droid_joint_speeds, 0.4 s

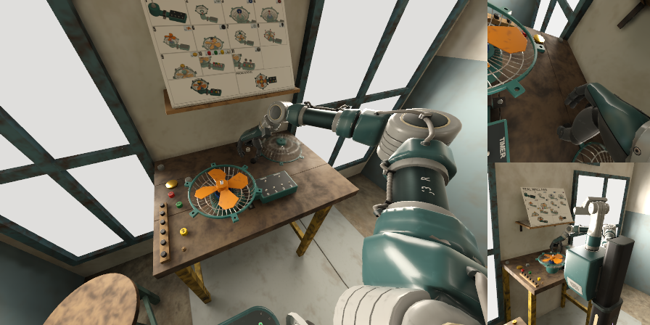R joints 102 57 -112 85 116 -48 -29, 561 -237 76, -1 1 -100, 69 73 0, 46, tips 15 16 124, 23 77 125, 6 78 125, -10 40 66, -21 39 60. Torso joints 563. Base. Head -21 43. Camera 70 -34 499, 71 -26 -66, -36 -93 -2

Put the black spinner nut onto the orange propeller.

[-0.28, -0.13, 0.14, -0.48, 0.26, -0.07, -0.55, 0.66, 0.001, 0.013, -0.001, 0.000, -0.009, 0.000, -0.001, -0.012, -0.001, -0.001, -0.001, -0.002, -0.002, 0.001, -0.001, 0.000, 0.000, 0.000, 0.000, 0.00, 0.00]
